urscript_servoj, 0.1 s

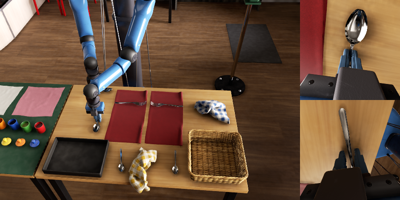R joints -27 -7 111 0 -104 95, 354 -76 14, 0 0 -100, -92 -38 0, 23. L joints -22 31 61 0 -92 32, 574 12 14, 0 0 -100, 17 -99 0, 8. Torso joints 676. Base. Camera 1445 548 1156, -68 -17 -72, -22 98 -3
servoj([-0.4730, -0.1278, 1.9451, -0.0019, -1.8182, 1.6525]) # right
rq_move(193) # right
servoj([-0.3919, 0.5333, 1.0625, -0.0014, -1.5974, 0.5634]) # left
rq_move(234) # left
set_torso([0.676])
set_base([0.000, 0.000, 0.0000])

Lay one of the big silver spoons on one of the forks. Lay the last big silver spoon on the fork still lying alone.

rq_move(254) # right
servoj([-0.3915, 0.5358, 1.0581, -0.0015, -1.5956, 0.5629]) # left
rq_move(255) # left
